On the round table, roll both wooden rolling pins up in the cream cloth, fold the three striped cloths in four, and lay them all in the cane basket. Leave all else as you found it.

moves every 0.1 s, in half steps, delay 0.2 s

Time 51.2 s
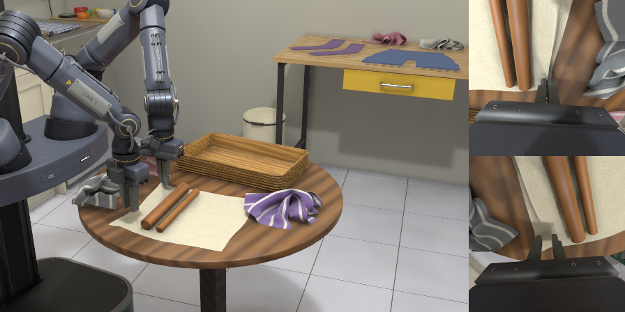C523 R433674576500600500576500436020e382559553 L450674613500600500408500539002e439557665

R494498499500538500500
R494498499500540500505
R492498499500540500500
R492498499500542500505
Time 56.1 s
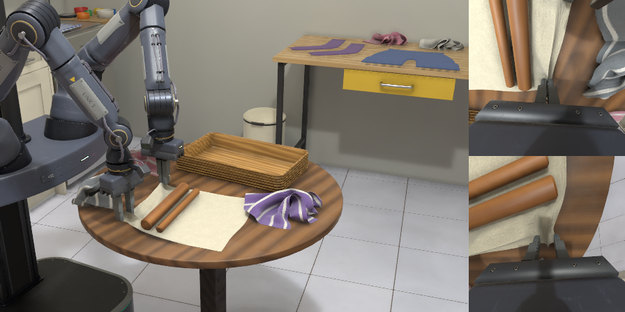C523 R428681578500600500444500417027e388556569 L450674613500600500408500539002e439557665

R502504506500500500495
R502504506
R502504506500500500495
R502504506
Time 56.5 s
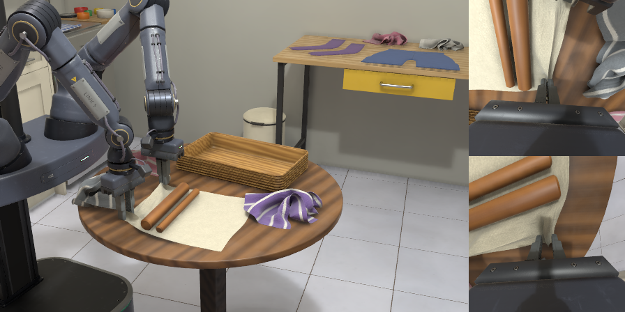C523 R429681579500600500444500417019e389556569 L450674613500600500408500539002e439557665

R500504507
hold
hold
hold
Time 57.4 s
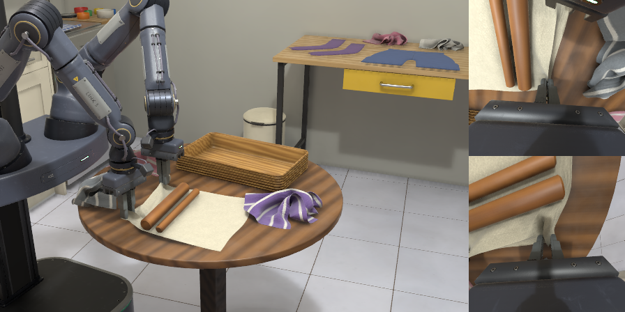C523 R430681580500600500444500417014e389556570 L450674613500600500408500539002e439557665

R498504504500500500495
hold
hold
hold
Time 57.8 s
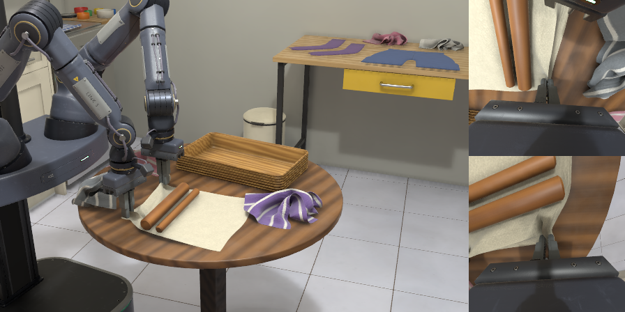C523 R430681580500600500444500417005e389556570 L450674613500600500408500539002e439557665

hold
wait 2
R497500500500496500500 L500498500
R499494496499496498500 L502496499
R500488493498494497500 L502496499
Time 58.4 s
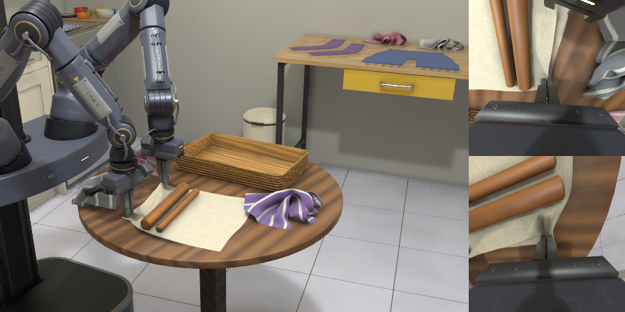C523 R430681580500600500443500418002e389556570 L450674613500600500408500539002e439557665

R501482492499494496500 L502494499
R503478490499492496500 L502494499
R504476489496492495500 L503494498
R504476489496494495500 L504494499
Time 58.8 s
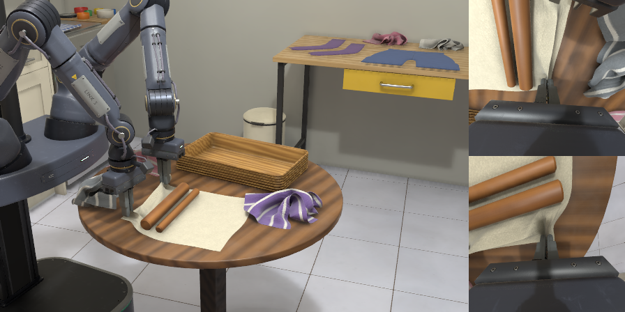C523 R430679579502600499447500415002e388555570 L451673613500600500408500539002e439557666

R502476489496494495500 L504492499
R502478489498492497500
R503482490498494497500 L502494499
R502486493498496497500
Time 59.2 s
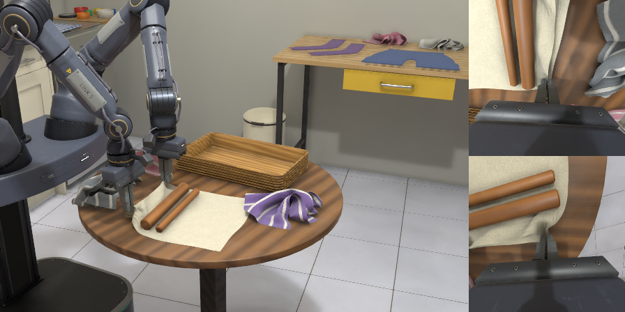C523 R431675576505600497451500413002e384552569 L452672613500600500408500539002e439557666

R501488494498496497500 L502496499
hold
hold
hold
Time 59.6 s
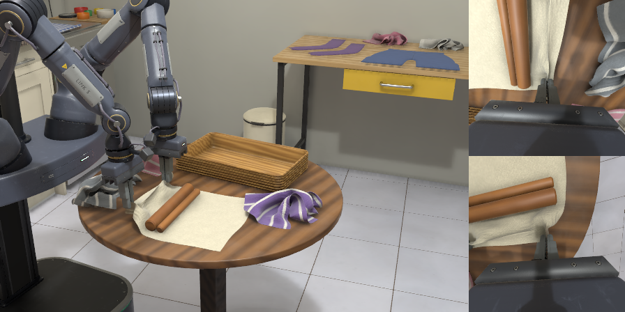C523 R432672575508600496454500411002e382550569 L452671612500600500408500539002e439557666

hold
hold
hold
hold
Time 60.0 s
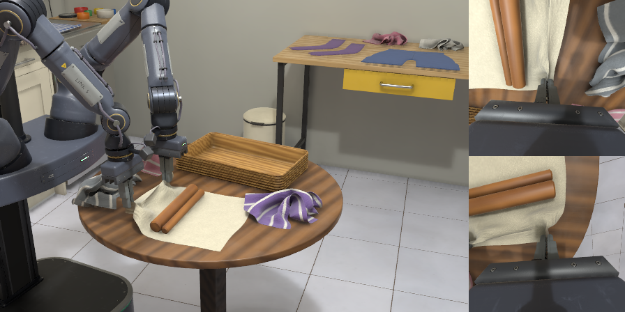C523 R432672575508600496455500411002e381550569 L452671612500600500408500539002e439557666

hold
R503494498501500502500 L503494500501500502500
R509488496502498503500 L506492498
R514482492504498505500 L510488497502500503500
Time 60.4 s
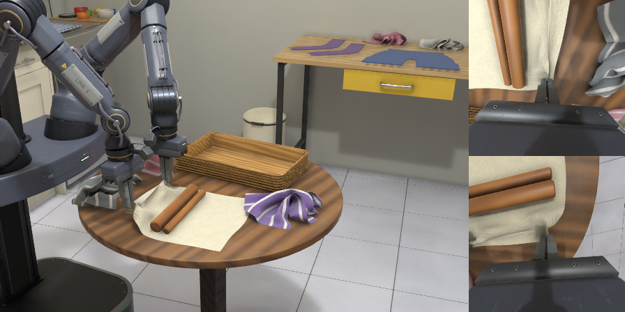C523 R432672575508600496455500411002e381550569 L452671612500600500408500539002e439557666

R516480491502498506500 L512486496502500503500
R518478491502498506500 L515484494501500504500
R520478490503498508500 L515486494501500504500
R522480489503498508500 L517486492504500505500
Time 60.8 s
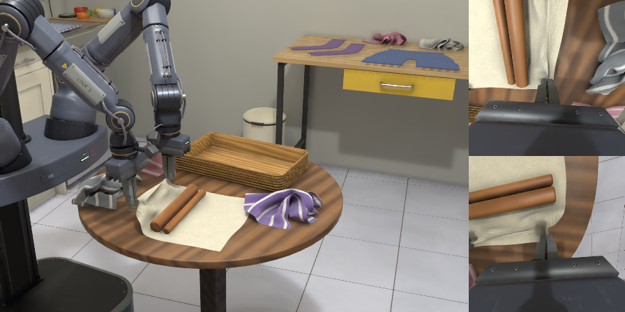C523 R435669573505600498456500410002e381551566 L455669611498600501408498539002e439558667

R522482489503498508500 L515486494504498505500
R522486489503498508500 L515488494502498506500
R523488490503498508500 L515492494502500506500
R520494490504498509500 L515496494504500505500
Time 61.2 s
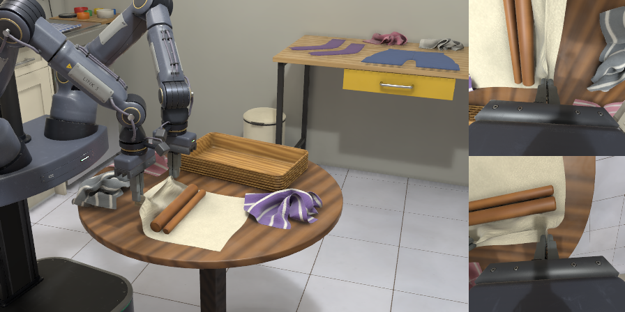C523 R439665571499600501457500410002e382553564 L458667610494600502408494539002e441560667

R520496490504498509500 L517498492504500505500
R520498490503498508500 L517498492503498508500
R520498490503498508500 L515498494503498508500
R520498490502498509500 L515498494503500508500
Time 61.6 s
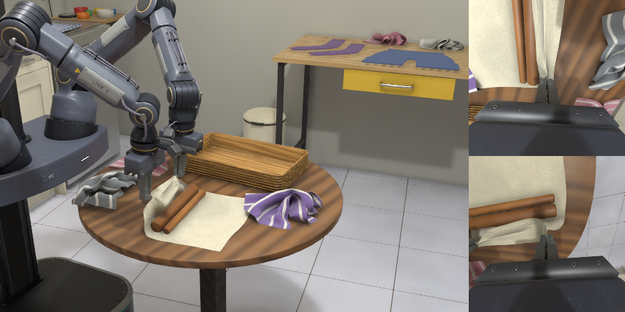C523 R444663569493600504458501409002e386557562 L462666608490599504408489538002e443563665

R520498490503498510500 L515498494503500508500
R520498490504496509500 L516500495504498509500
R520498490504498509500 L516498495504498509500
R520498490503498508500 L515498494503500508500
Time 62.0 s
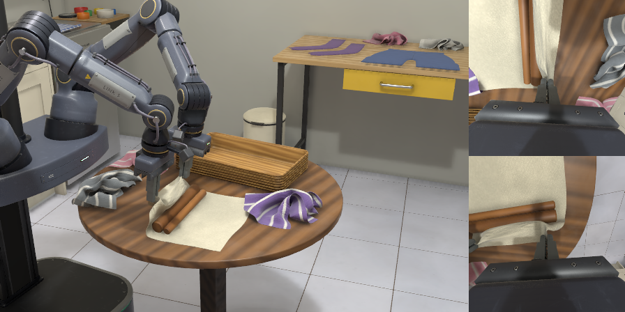C523 R449663567486599506459500409002e391562561 L465665606484599506409483537002e446567663

R518498491503498508500 L514498495503500508500
R516500491503498508500 L514500495503500508500
R516502491502498509500 L514502495503500508500
R517506492502496509500 L514504495503500508500
